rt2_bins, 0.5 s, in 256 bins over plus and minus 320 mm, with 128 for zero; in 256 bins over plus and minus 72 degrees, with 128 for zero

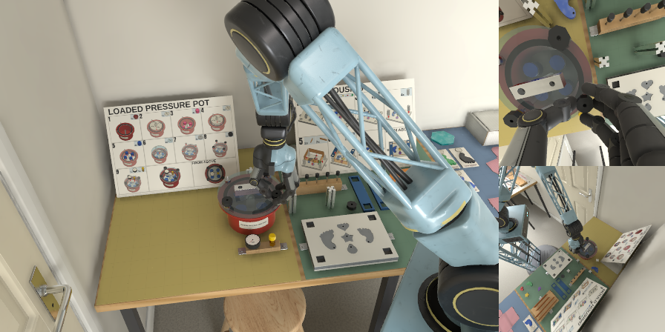R 578 -235 142, 0 0 -100, -93 -38 0, 24, tips 0 -20 175, 30 7 174, 0 28 179, -30 8 174. Camera 137 536 974, 43 -64 -64, -85 -53 -4

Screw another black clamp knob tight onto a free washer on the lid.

0 128 127 128 128 128 42 240 128 127 129 128 128 128 128 128 128 128 128 128
